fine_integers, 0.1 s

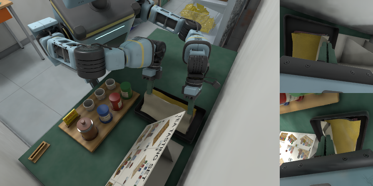R 462 -6 98, 27 -42 -87, -22 85 -48, 2. L 666 50 101, 37 -39 -84, 22 -85 49, 2. Base. Camera 833 -351 729, -49 38 -78, 65 76 -4
46234,-604,9836,-4227,28111,-6955,235,66647,4979,10061,26038,4170,4274,228,0,0,0

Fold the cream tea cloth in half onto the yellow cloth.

46002,252,9140,-4250,28177,-6867,0,66409,5835,9364,26090,4167,4284,0,0,5,5
